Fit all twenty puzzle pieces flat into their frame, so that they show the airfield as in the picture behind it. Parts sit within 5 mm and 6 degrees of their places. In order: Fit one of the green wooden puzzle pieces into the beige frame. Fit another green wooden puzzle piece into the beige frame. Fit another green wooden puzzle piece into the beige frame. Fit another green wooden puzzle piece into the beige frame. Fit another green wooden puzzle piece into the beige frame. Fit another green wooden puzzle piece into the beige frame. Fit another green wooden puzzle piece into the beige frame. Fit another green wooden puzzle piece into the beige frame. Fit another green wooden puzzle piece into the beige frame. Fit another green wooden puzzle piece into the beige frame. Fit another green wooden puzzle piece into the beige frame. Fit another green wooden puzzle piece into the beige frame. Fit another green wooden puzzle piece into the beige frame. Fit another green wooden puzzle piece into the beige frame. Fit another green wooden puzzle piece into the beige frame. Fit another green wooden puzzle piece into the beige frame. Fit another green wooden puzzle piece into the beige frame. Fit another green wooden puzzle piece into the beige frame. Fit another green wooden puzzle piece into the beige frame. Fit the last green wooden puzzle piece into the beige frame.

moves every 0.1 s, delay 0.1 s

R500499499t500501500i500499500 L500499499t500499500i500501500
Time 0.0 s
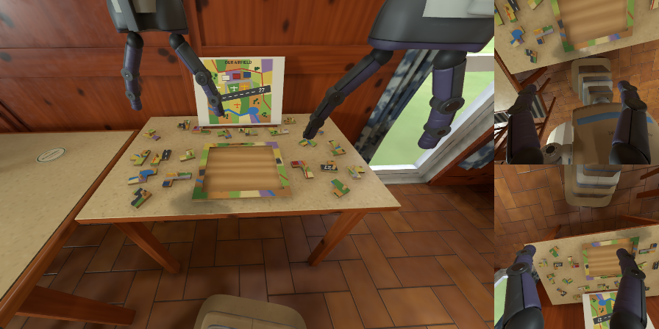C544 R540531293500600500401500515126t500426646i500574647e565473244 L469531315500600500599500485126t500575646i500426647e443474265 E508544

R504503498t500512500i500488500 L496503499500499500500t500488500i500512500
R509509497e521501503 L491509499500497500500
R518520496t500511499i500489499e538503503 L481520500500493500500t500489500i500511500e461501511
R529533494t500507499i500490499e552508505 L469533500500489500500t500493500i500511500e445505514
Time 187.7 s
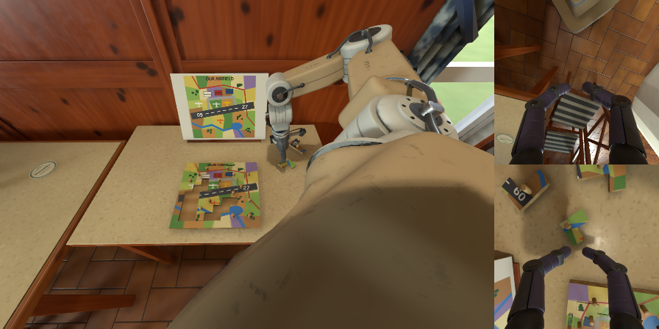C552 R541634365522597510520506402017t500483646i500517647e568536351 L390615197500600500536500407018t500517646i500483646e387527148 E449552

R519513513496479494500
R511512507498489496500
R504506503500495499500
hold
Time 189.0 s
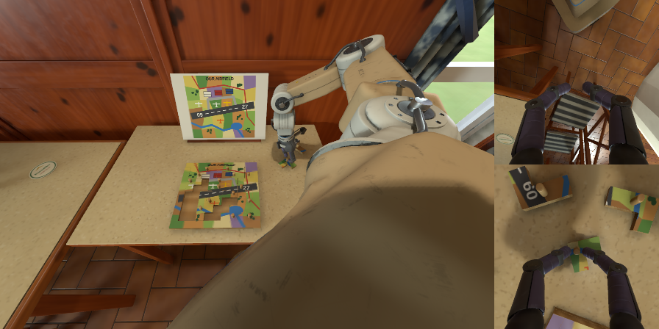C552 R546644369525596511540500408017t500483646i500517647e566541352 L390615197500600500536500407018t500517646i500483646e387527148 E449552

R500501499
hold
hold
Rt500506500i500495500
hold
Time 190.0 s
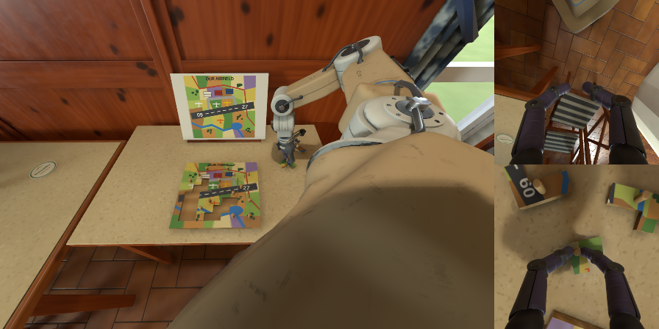C552 R546646369525596511540500408008t500488646i500513647e566541352 L390615197500600500536500407018t500517646i500483646e387527148 E449552

Ri500484493
R500492499t500512495i500483493
R500480499
R497473497500503500500
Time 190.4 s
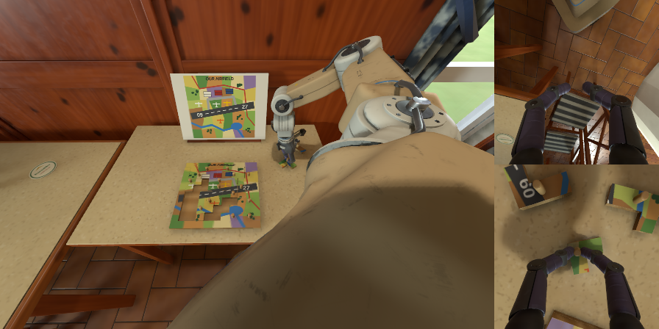C552 R546643369525596511540500408006t500489646i500512647e568540351 L390615197500600500536500407018t500517646i500483646e387527147 E449552

R493473492499507500500
R482477484499515500500
R471485474499525500500
R463492467498532500500e462494511
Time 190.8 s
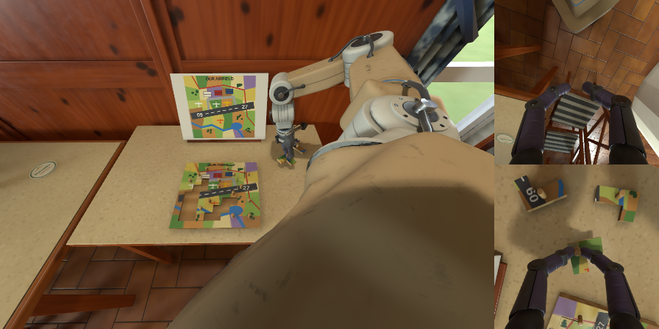C552 R540633365526596507524500403006t500489646i500512647e564538353 L390615197500600500536500407018t500517646i500483646e386527148 E449552

R460495464497536500500e459493510
R460496464498536501500e464494507
R460498463498536501500e468497504
R460499462498537502500
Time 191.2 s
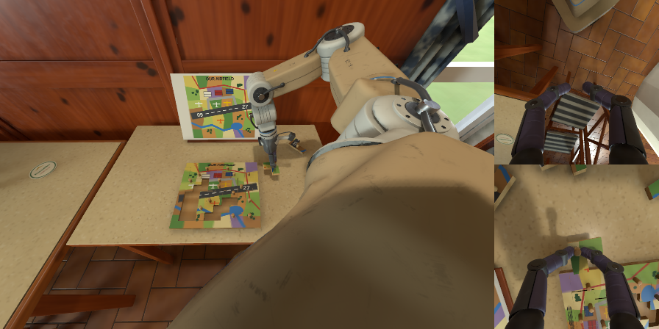C552 R521632347523597490466498406006t500489646i500512647e549535356 L390616197500600500536500407018t500517646i500483646e387527148 E449552

R460499462498536502500
R460499462498536502500
R461499462498536503500
R460499462499537503500
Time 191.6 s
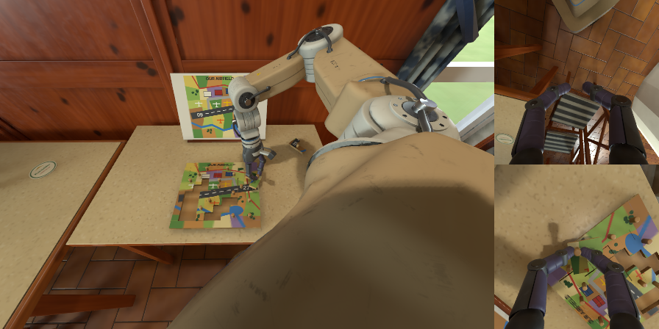C552 R506632333514597480427496432006t500489646i500512647e541538356 L390615197500600500536500407018t500517646i500483646e387527148 E449552

R460499462499536503500
R460500461499536503500
R461500462500536503500
R463501463500535502500
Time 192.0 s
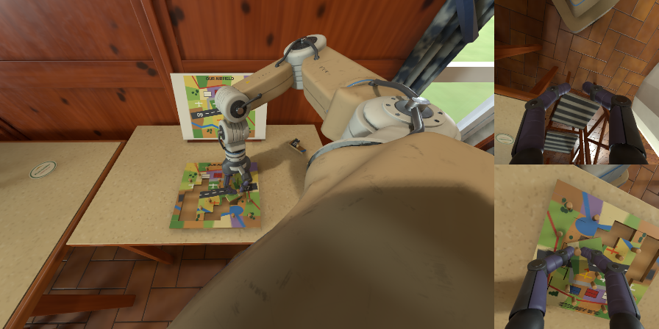C552 R488632317498597476402493479006t500489646i500512647e531543355 L390615197500600500536500407018t500517646i500483646e387527148 E449552

R468502467500530502500
R475504474500524502500
R483507483500516502500
R492512491500509501500
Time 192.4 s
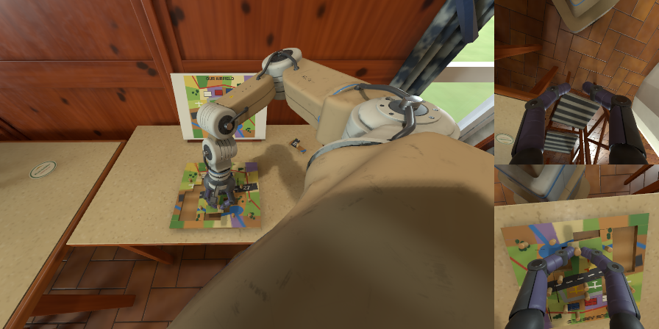C552 R474634304487597480403491521006t500489646i500512647e521548352 L390615197500600500536500407018t500517646i500483646e387527148 E449552

R498514497
R501511499
R502504500
R501500500501500501500
